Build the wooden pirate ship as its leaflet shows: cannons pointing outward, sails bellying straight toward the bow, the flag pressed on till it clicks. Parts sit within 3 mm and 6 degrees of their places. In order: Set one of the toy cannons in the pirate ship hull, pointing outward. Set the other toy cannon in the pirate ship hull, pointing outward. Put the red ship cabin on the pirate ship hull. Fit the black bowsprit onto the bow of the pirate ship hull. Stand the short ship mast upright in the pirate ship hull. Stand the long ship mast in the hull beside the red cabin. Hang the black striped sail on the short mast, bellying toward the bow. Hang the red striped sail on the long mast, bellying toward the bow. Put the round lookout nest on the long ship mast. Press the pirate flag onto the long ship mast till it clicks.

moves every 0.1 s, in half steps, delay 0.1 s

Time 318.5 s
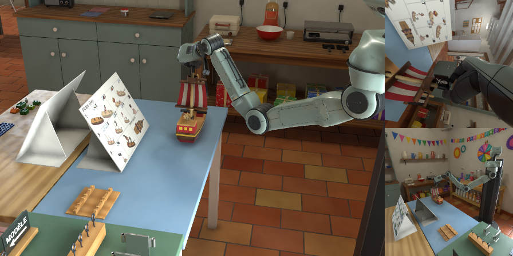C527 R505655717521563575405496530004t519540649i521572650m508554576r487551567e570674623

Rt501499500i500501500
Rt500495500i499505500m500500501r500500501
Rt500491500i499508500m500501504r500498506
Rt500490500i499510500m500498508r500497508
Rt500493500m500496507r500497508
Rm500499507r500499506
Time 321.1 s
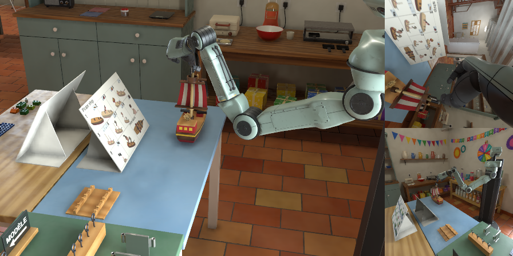C527 R496640683521563575405496530021t519528649i520584650m508552589r487548580e556671608

hold
hold
hold
hold
hold
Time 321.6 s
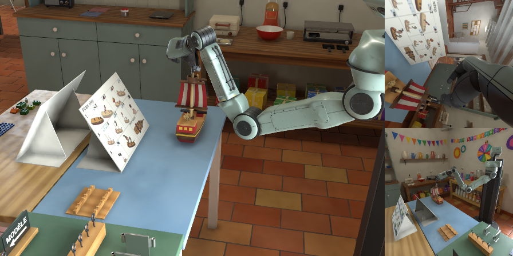C527 R495640683521563575405496530021t519528649i520584650m508552589r487548580e556671608

hold
hold
hold
hold
hold
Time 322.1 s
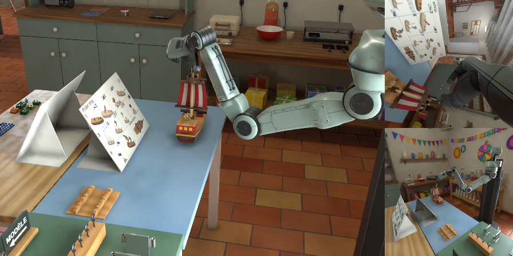C527 R495640683521563575405496530021t519528649i520584650m508552589r487548580e556671608

done
